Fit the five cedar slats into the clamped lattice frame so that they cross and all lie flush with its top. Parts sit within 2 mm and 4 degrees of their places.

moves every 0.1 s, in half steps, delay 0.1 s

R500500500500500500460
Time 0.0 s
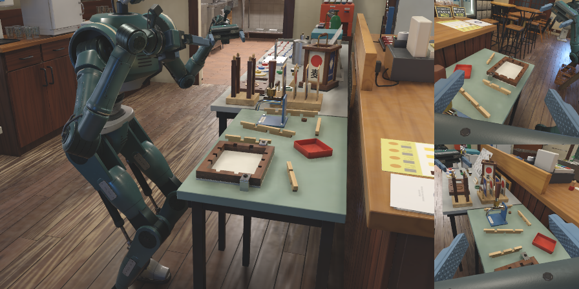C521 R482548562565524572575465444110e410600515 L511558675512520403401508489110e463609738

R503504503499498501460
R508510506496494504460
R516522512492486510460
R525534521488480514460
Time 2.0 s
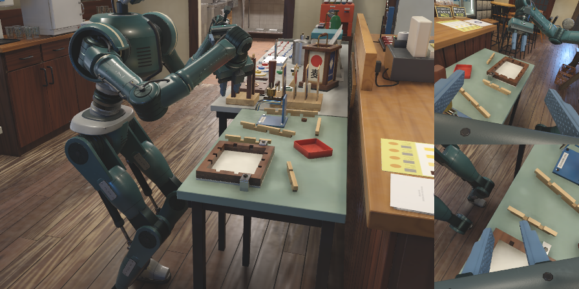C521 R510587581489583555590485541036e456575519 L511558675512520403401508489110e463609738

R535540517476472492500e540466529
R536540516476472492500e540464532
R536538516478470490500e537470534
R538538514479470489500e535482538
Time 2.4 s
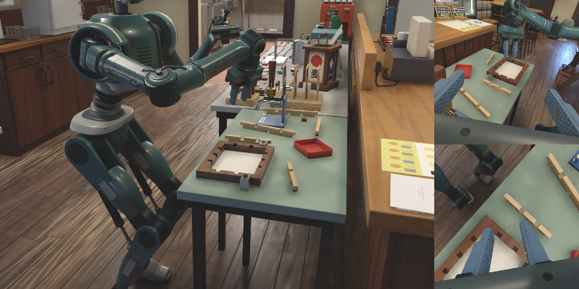C521 R518596584483591537578489561036e465567526 L511558675512520403401508489110e463609738

R536538516479470489500
R536538516479470489500
R536538516481470485500
R536538516482470484500
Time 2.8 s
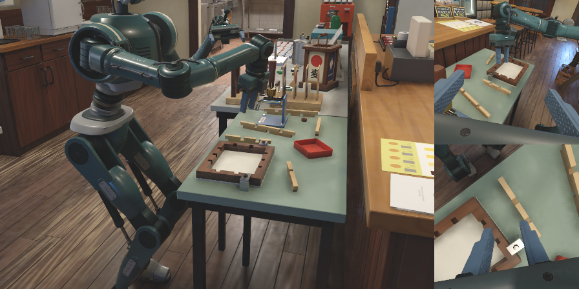C521 R525604588484597520562494579036e473564535 L512558675512520403401508489110e463609738

R536540516482470484500
R536542519482470484500
R530546518485470484500
R522548518489474485500
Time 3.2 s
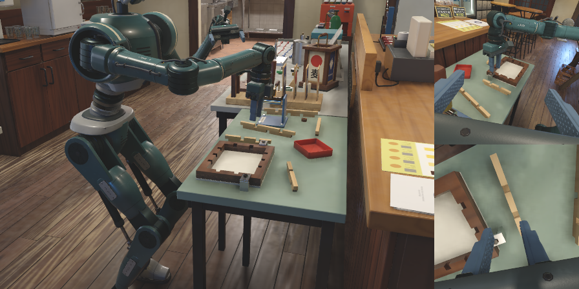C521 R533613591493600505542498591036e477564543 L512558675512520403401508489110e463609738

R511546515492482488500
R499536511496490493500
R494520505
hold
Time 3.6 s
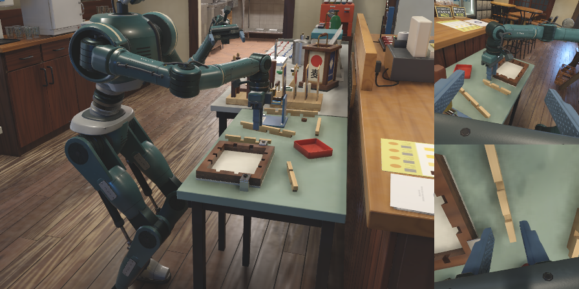C521 R534621594500600500531500595036e478567546 L512558675512520403401508489110e463609738

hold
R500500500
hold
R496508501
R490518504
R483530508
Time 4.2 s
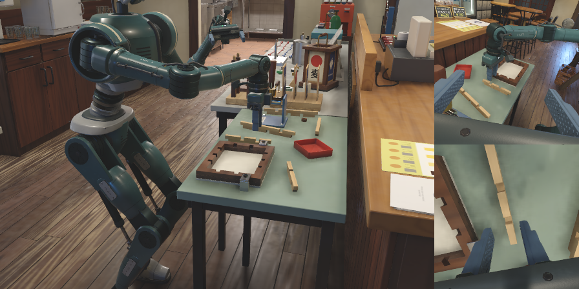C521 R533622594500600500531500595036e478568545 L511558675512520403401508489110e463609738

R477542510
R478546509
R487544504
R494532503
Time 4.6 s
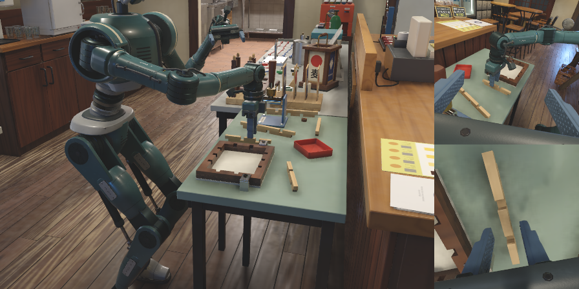C521 R529630596500600500531500595036e476572544 L511558675512520403401508489110e463609738

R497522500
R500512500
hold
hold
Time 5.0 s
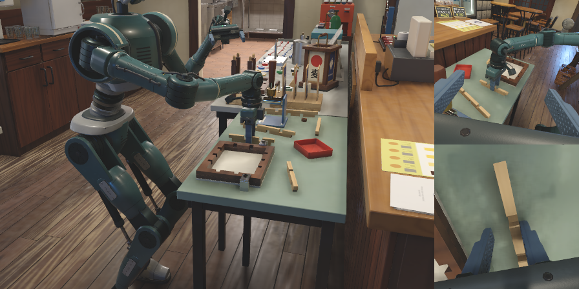C521 R528635596500600500531500595036e475575544 L511558675512520403401508489110e463609738

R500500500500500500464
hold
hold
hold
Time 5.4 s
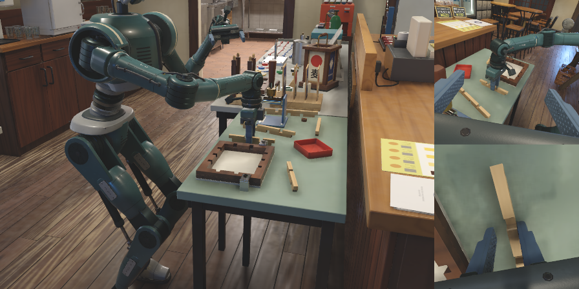C521 R528636596500600500531500595020e475575544 L511558675512520403401508489110e463609738

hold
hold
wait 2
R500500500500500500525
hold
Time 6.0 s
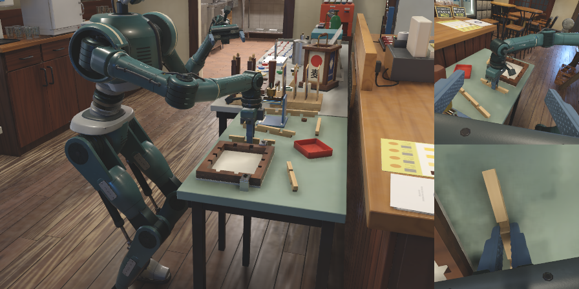C521 R528636596500600500531500595011e475575544 L511558675512520403401508489110e463609738

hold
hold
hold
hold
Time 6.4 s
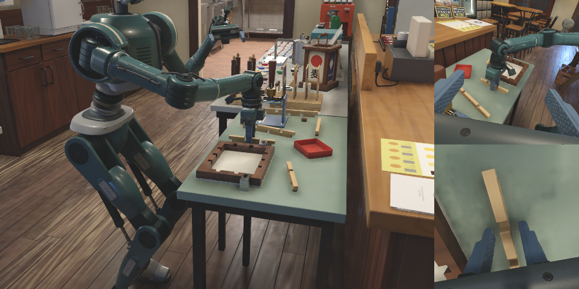C521 R528636596500600500531500595036e475575544 L511558675512520403401508489110e463609738

R500498500
R500490500
R501480499
R509468498
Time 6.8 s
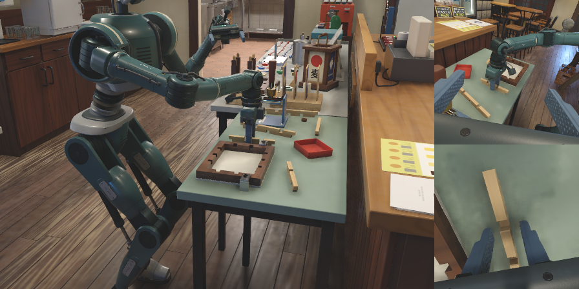C521 R528634596500600500531500595036e476574544 L511558675512520403401508489110e463609738

R517460495
R522460494
R523466493
R519478494
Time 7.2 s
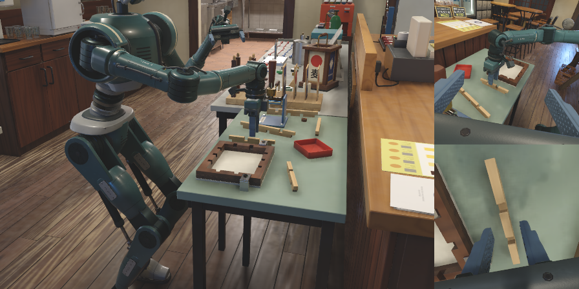C521 R533626595500600500531500595036e477569545 L511558675512520403401508489110e463609738

R513488496
hold
hold
hold
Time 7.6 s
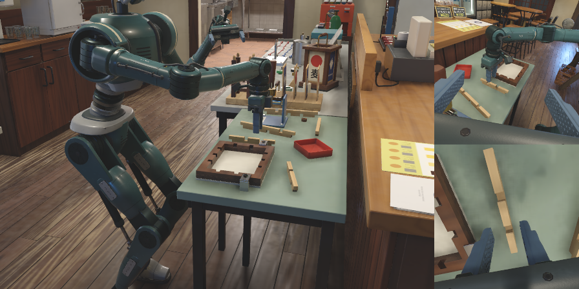C521 R534624594500600500531500595036e478568546 L511558675512520403401508489110e463609738

R496508501
R491518502
R489532502
R489540502
R491540502
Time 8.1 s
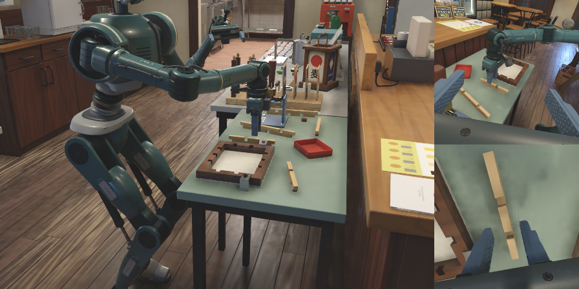C521 R533628595500600500531500595036e477570545 L511558675512520403401508489110e463609738

R496532501
R499522501
R500514500
R500506500
